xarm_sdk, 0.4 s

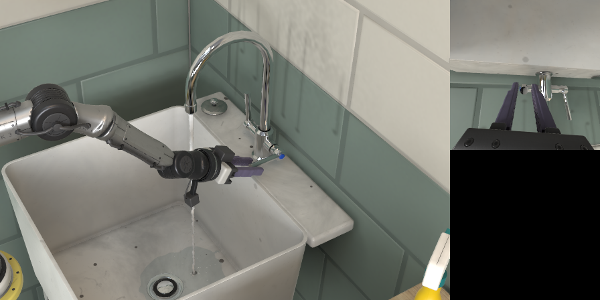R 420 -451 365, 70 -51 -49, 62 78 7, 26. Camera -808 -676 1443, 75 17 -64, 24 -97 1
arm.set_servo_cartesian([419.9, -451.4, 365.2, 172.5, 60.1, 135.2])
arm.set_gripper_position(278)

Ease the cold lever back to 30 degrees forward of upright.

arm.set_servo_cartesian([420.1, -453.7, 366.2, 172.6, 60.1, 135.4])
